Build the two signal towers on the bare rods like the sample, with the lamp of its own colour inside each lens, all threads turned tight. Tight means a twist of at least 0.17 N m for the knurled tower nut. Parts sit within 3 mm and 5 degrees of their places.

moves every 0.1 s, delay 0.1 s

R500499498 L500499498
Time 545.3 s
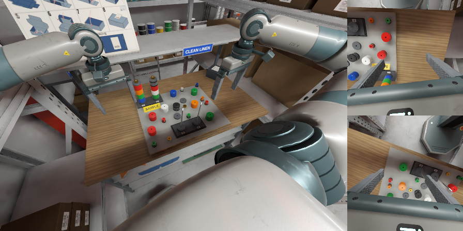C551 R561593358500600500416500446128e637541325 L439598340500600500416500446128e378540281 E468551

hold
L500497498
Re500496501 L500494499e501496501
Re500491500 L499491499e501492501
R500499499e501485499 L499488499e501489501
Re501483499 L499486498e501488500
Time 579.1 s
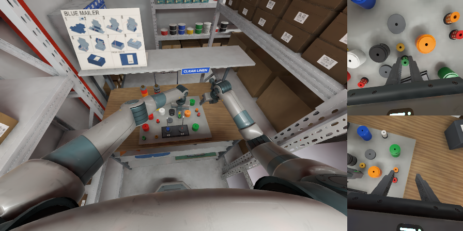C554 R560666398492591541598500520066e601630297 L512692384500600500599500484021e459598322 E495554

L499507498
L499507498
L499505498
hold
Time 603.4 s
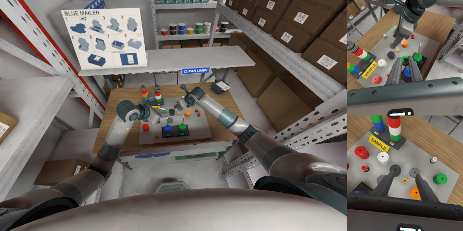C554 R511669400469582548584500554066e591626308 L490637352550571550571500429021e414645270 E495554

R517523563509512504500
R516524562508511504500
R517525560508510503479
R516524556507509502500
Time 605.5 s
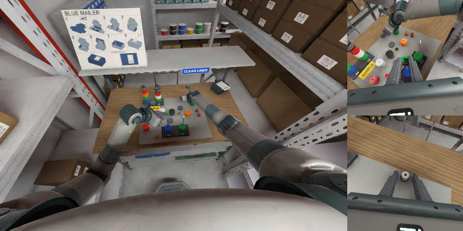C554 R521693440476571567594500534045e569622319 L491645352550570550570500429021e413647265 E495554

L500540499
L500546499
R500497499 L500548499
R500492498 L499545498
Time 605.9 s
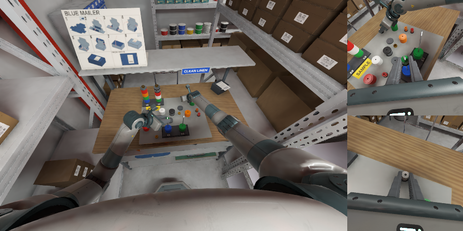C554 R521693440476571567594500534020e569622319 L491658353551571550570500429021e413650256 E495554

R500484495 L500541498
R499473487500499500500 L500533498
R499464476500497500500 L500527498
R498458464500495500500 L500518499
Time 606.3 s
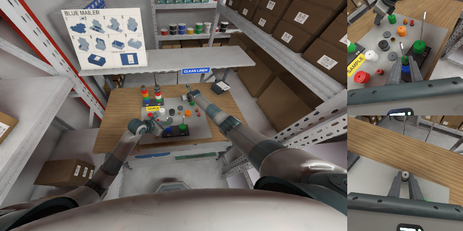C554 R521689439476571566594500534020e572623317 L491670352550570550570500429021e413651251 E495554

R497455455500493500500 L500512499
R496456449500492500500 L500507499
R496456445500491500500 L500503499500500500540
R495457444500490500500 L500500499500500500540
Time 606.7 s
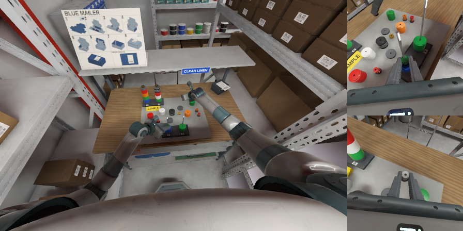C554 R520673424471571565591499541020e589627309 L491676352550570550570500429023e413651249 E495554

R495458443500489500500 L500499499500500500528
R495460442499488500500
R495460442499488500500 L499498499
R495461441499488501500 L493496496
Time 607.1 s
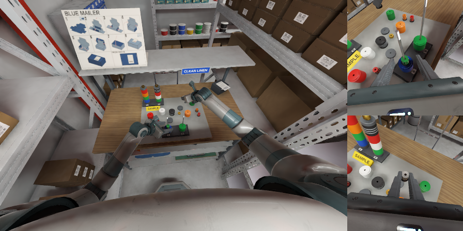C554 R519661408465570562587499550020e599627304 L491676352551570550570500429066e413651250 E495554

R495461440500488501500 L485493495
R495462439500489500500 L472491497499498501500
R494465438500489500500 L461490504498497501500
R494468437499490500500 L460492516497493502500
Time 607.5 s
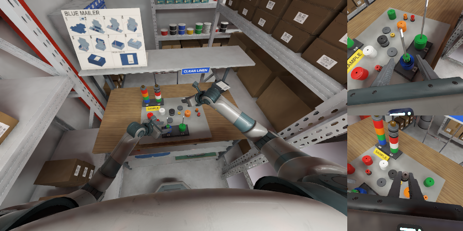C554 R518647386457570556579499562020e612624298 L485674352550571550571500430066e407650249 E495554

R494472437499490500500 L465496529496490504500
R494479439499491500500e521493488 L477502541494485505500
R496485443499492500500 L487506550492482507500
R497492454 L495509553490479507500
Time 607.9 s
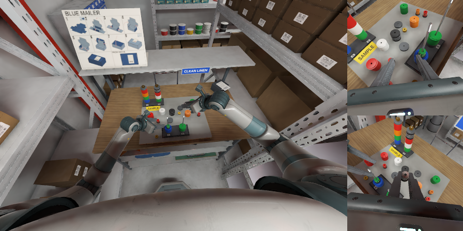C554 R517639369452571552573499569020e618622295 L475673360543574551577499437066e407649254 E495554

R497496466500496500500 L500510553489478507500
R498499479 L503512552489477506500e539483560
L504513552489478506500e525473566
R499499496 L504514552489479505500e514463570
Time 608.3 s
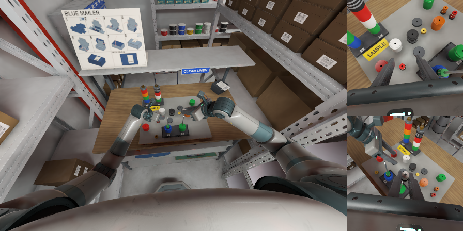C554 R516637356449571549569499572020e621622291 L474677377525583550590499457066e420646272 E495554

L504514551490481504500e510458569
L503512542493485503500e508460558
L502508531495489502500e506467543
L501504517
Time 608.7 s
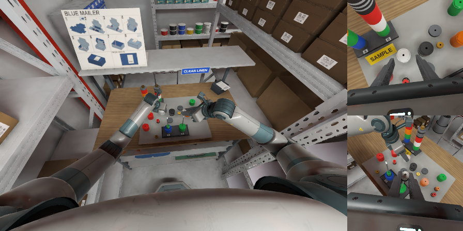C554 R516638355449571549569499573020e621622290 L476683395509590543598500480066e425631296 E495554

L500501507
hold
hold
hold
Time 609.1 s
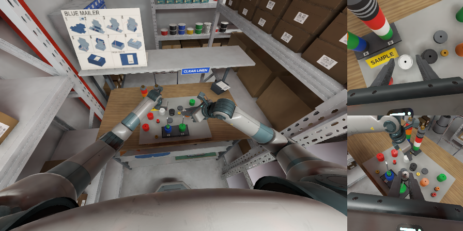C554 R516637355449571549569499573020e621622290 L476683399507591541599500483066e426629299 E495554

hold
hold
L499499499
L498498499
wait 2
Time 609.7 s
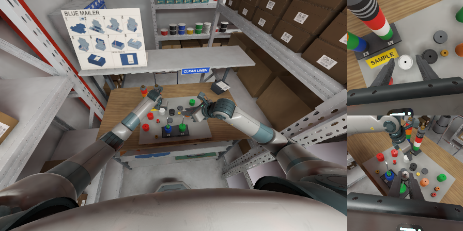C554 R516637355449571549569499573020e621622290 L476683399507591541599500483066e425629299 E495554

L499499499
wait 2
R499505499 L499503499e499498502
R498511499 L500507499e497496503
R498513499 L499513499e494494505
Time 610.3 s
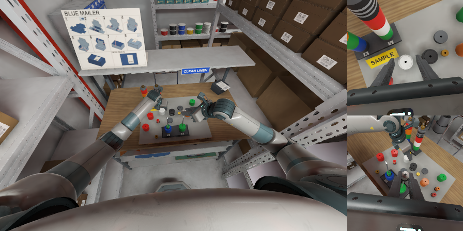C554 R516638355449571549569499573020e621622290 L476684399507591542599500483066e425629299 E495554

R499512499 L499517499e493493506
R499510499 L499520498e494494505
R499510499500500500500 L499518498e496495504
R499513498 L500514499e497495504
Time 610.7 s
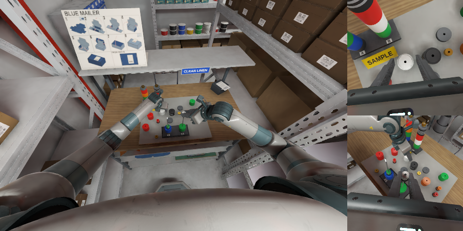C554 R515643355449571549569499573020e622624287 L476691399507591542599500483066e423627301 E495554

R500520498 L499509499e497495505
R500530498 L499505499e498496504
R500540499 L499502499500500499478
R499546499
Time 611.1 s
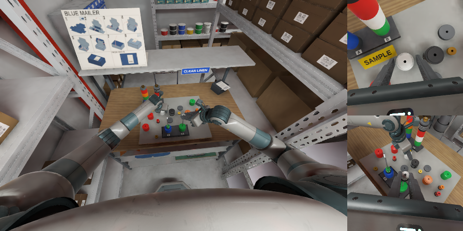C554 R516650355449571549569500573020e622625284 L476693399507591542599500483065e422626302 E495554

R499548499 Le498495504
R499545499 L499499499500500500500
R500540498500500500500 L499498499
R500533498 L500495498500500500494e497495505
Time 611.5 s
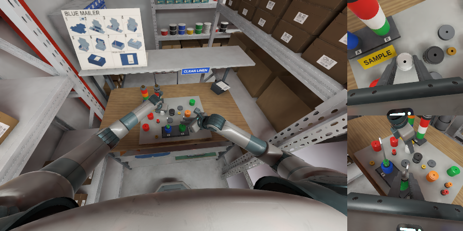C554 R515667355449571549569500573020e620631276 L476693399507591542599500483049e421625303 E495554

R500526499 L500489498e495493506
R499519499 L503480496e493492506
R499512499 L505473493500501500500
R499506499 L510466488500502500500
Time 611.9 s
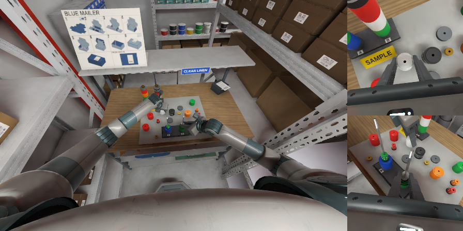C554 R515675355449571549569500573020e620632274 L477688398508591542599500483049e418623304 E495554

R500502499500500500540 L515460483500504500500
R500500499500500500540 L519457479500505500500
R500500499500500500538 L522457477500506500500
L523457475499506500500
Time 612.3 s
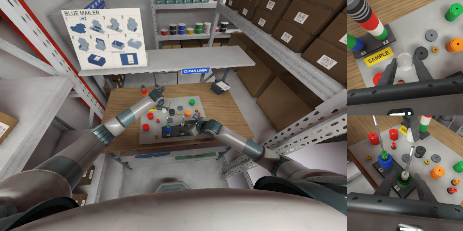C554 R516676355449571549569500573060e619633273 L482677393509590542598500479049e416622305 E495554

R500499498 L523458475499506500500
R505496495 L523457475500507500500
R511494493 L523457474500507500500
R522491496 L523457474500507500500
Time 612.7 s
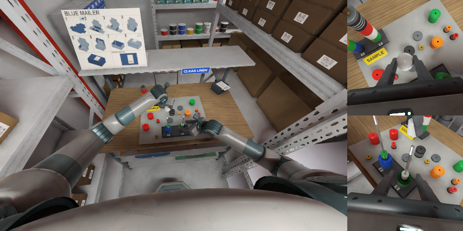C554 R517675355449571549569500573066e620632273 L490663386512590541596500472049e416619306 E495554

R532490501500501499500e526479499 L524458473499507500500
R540491515499505498500e524477505 L525459473499507500500
R541493528497509497500 L526460472500507500500e508484515
R537497543495513496500 L526463470500507500500e506479517
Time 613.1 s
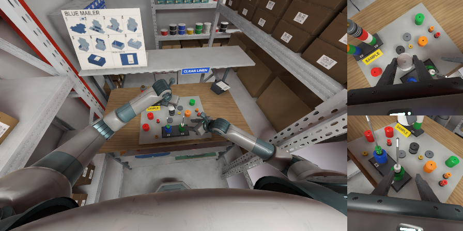C554 R529673358452572550572500570066e628625273 L499648376516591539593500464049e418615311 E495554

R530501553494516495500 L526465469500507500500e504473520
R521505559493518495500 L527470466499507500500e506473520
R515507561493520495500 L528475465499506500500e509474520
R510508561492521495500 L527484466499505500500e510477517
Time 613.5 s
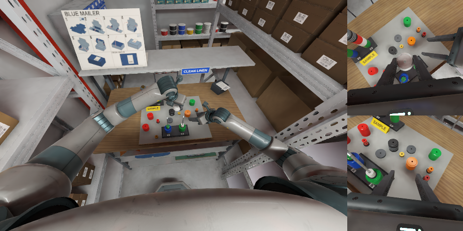C554 R537674377466578552584501555066e622626283 L508638366518591538590500457049e420607317 E495554

R507508560492521495500 L525491470e511485512
R505509560491521495500 L519497476500503500500
R504509560491521495500 L513500482
R502509561491521496500
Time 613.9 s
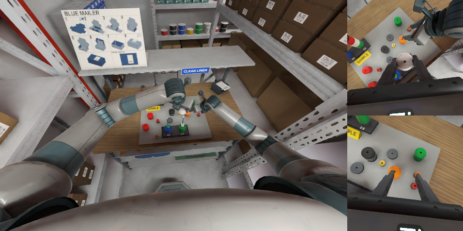C554 R540678397482585550594501533066e606627298 L516636357519591538588500453049e423603320 E495554

R502509561492520497500
R502509558493517498500 L500499497
R501509551494514498500e452476545
R501507540496510499500e464474538
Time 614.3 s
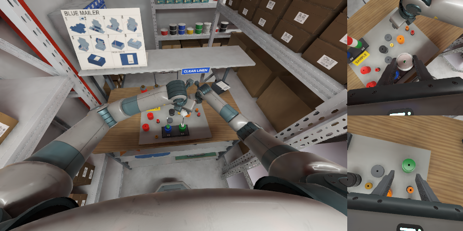C554 R541681415493589545599501515066e592624310 L517636356520591538588500453049e424603320 E495554

R501505528498507499500e474478528
R501502516
R501500506500502499500
R500499501
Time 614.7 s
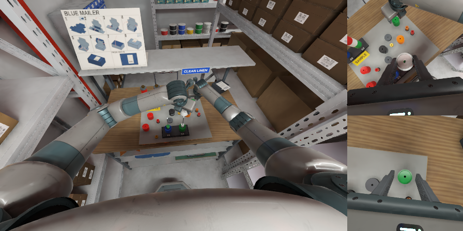C554 R541683424497591542600500507066e583617320 L517636356520591538588500453049e424603320 E495554

L499499499
hold
hold
L499506499
R499499499 L499513499
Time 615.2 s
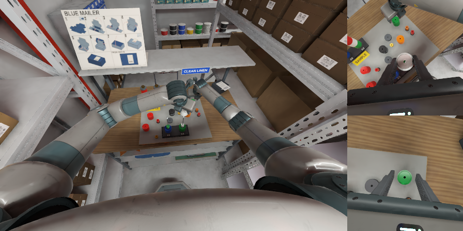C554 R541683425497591542600500507066e582617320 L517636356520591538588500453049e424603320 E495554

R499502499 L499517499
R499506499 L499515499
R500513499 L499512499500500499500
R500518499 L499509499
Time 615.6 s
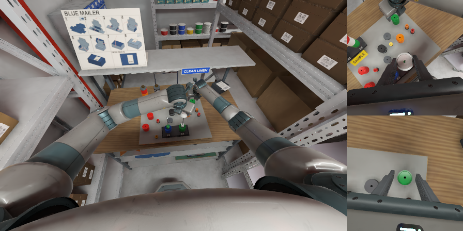C554 R541685425497591542600500507066e581617320 L517642356520591537588500453049e423606318 E495554

R500520499 L500509499
R499518499 L500510498
R499514499 L500517498
R499509498e495498503 L499525498
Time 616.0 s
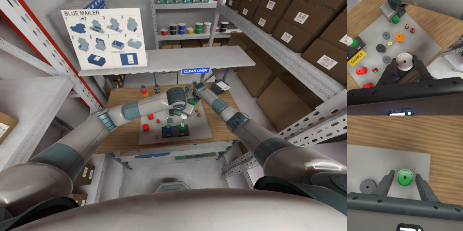C554 R541692425497591542600500507066e579618320 L517646356520591537588500453049e423608317 E495554

Re498497504 L499535499
R500501499500500500478 L499543499
L499546499
L499546498
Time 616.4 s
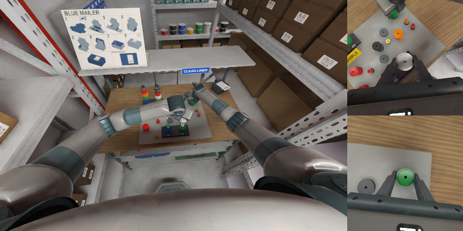C554 R541693425497591542600500507049e579618320 L517657356520591537588500453049e422612314 E495554

L499542498
R499498499 L499536499
R499494498 L500529499
R498488497 L499523499
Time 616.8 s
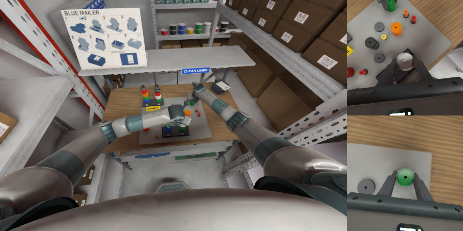C554 R541693425497591542600500507049e580617321 L517672356520591537588500453049e422619308 E495554

R496479493 L500517499
R492472489500499500500 L499511499
R487466482500497500500 L499506499
R482463476500495500500 L499502498500500500517
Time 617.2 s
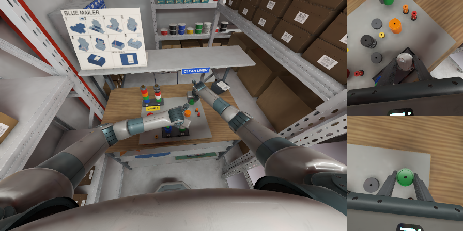C554 R539685422497591542600500508049e584617320 L517677356520591537588500453049e422621306 E495554

R477462470500493500500
R475463466500492500500
R473464464500491500500 L500499499
R473465463499491500500 L499498498
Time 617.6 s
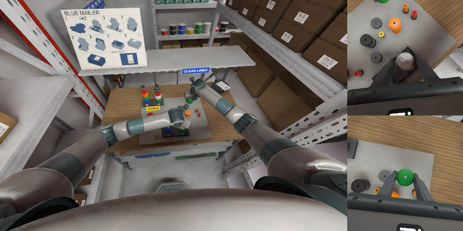C554 R532675414494590543599500515049e588617318 L517677356520591537588500453066e422621306 E495554

R472466463499490500500 L496497493
R471466462499490500500 L491495486
R471466462499489500500 L483491474500501500500
R471466462500489500500 L474488464
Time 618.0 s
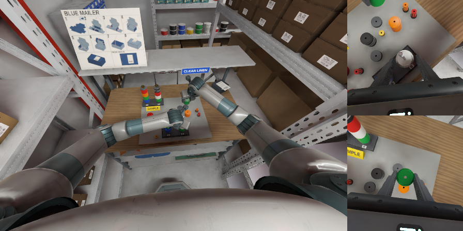C554 R522662400489590541596500527049e592617317 L514676352520591537588500453066e419622305 E495554

R471466462500489500500 L463487459500503500500
R471467461499489500500 L455487461500505500500
R471468461499489500500 L449491472500507500500
R471469461499489500500 L445495486500508500500
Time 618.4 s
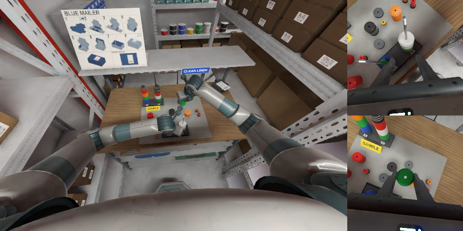C554 R514653390484590540593500538049e593616317 L503672341522590537586500450066e409622301 E495554

R471470460500489500500 L443501505500509500500e441476486
R471471460500490500500 L443505521500509500500e444470489
R471473459500490500500e491490511 L447511535500510500500
R471476458499491500500e491486514 L453515544500510500500
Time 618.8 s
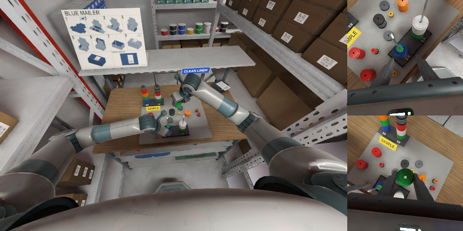C554 R504642375479590538587499550049e590615320 L483674345526590534580500440066e386614295 E495554

R471480456499491500500e493481517 L462519552500510500500
R472484456499492500500e491483516 L471522556500509500479
R475489459499493500500e492484514 L479523556500508500500
R478494464499494500500e492486512 L486522552500507500500
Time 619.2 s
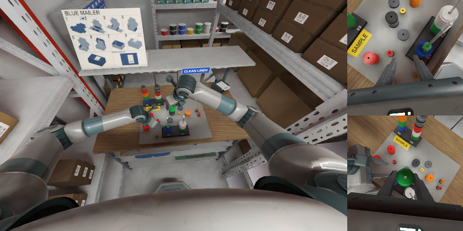C554 R496637363476590535582499557049e588610324 L473680360529591531574499432045e381608296 E495554

R484497472e493490509 L492518541501505500500
R489499479500497500500e494496505 L495513530501503500500
R494499487e496499502 L499508516501502500500
hold
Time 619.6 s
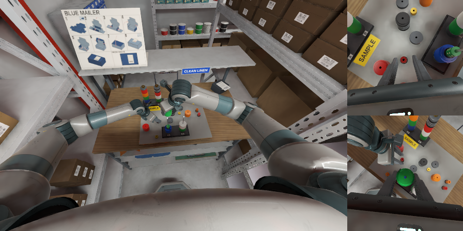C554 R490636353475591534579499561049e585607327 L470686374531590529569499428045e385606301 E495554

L500500501
R500500498
hold
hold
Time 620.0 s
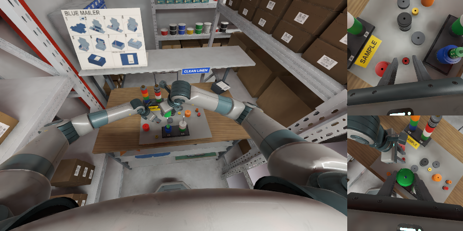C554 R490636353475591534579499561049e585607327 L470687375531590529569499428045e386606301 E495554

hold
L501499499
R501499499 L502499499
hold
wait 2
